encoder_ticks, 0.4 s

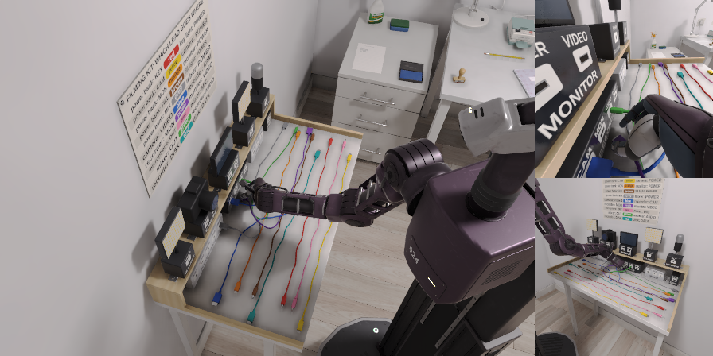R joints -2 19 35 67 -31 -54 137, 293 -592 825, 51 -44 -74, -75 -65 -13, 14, tips 10 21 104, 13 57 105, 5 38 53, -8 35 48, -17 32 45. Torso joints 823. Base. Camera 555 289 2048, -22 -58 -78, -93 36 0
2027,2260,2447,2815,1698,1429,3604,14,10,21,104,13,57,105,5,38,53,-8,35,48,-17,32,45,823,0,0,2048

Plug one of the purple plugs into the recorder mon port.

2018,2259,2441,2820,1692,1430,3598,14,12,20,104,12,58,105,5,36,61,-8,35,51,-17,32,47,823,0,0,2048
